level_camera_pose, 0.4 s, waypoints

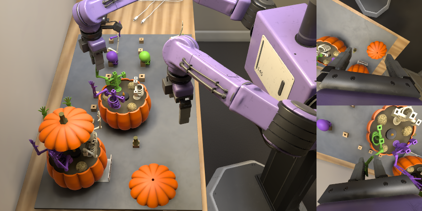R -226 866 934, 0 100 0, 52 0 -85, 26. L 47 808 682, 0 100 0, 25 0 -97, 94. Base. Camera 1100, -1 76 65, 100 2 0
R443717483500600500552500415026 L512702421500600500525500403094 B500500500

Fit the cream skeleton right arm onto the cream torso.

R444714483500600500552500415026
